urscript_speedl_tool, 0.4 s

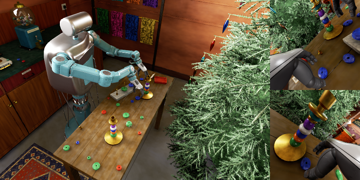R 83 950 1090, 0 100 0, 72 0 -69, 67, tips 15 6 124, 24 87 125, 6 88 126. L 129 966 1371, 0 100 0, -85 0 53, 62, tips 15 -8 124, 24 -85 125, 6 -85 125. Base. Camera 1010, 4 64 77, 100 -6 0

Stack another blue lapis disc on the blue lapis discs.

speedl(in_tool([0.003, 0.007, 0.032, 0.01, 0.00, 0.07]), a=5) # right
rq_move(77) # right
set_thumb([0.000, 0.000, 0.000]) # right
set_index([0.000, 0.000, 0.000]) # right
set_middle([0.000, 0.000, 0.000]) # right
speedl(in_tool([0.000, 0.000, 0.000, 0.00, 0.00, 0.00]), a=5) # left
rq_move(90) # left
set_thumb([0.000, 0.000, 0.000]) # left
set_index([0.000, 0.000, 0.000]) # left
set_middle([0.000, 0.000, 0.000]) # left
set_base([0.000, 0.000, 0.000])
